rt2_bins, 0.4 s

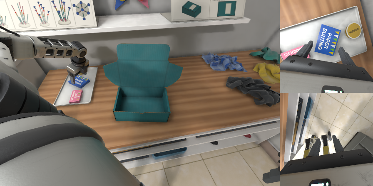R 348 -190 140, 0 0 -100, -1 -100 0, 40. L 295 694 57, -12 39 -91, 96 28 0, 86. Base. Head 40 46. Camera 102 52 501, 53 45 -72, 64 -77 0

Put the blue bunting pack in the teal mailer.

0 128 128 128 128 128 128 163 125 143 103 128 128 120 43 128 128 128 128 128
